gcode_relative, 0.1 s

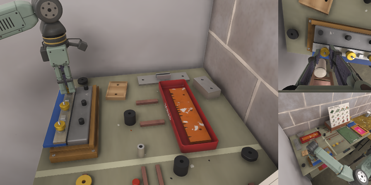R 811 57 83, 0 0 -100, -71 -70 0, 26. Base. Camera 391 -442 484, 71 39 -59, 47 -88 -3

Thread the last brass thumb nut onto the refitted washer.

G91 G1 X0.4 Y0.2 Z-0.1 A0.0 B-0.2 C-12.1 S15.1
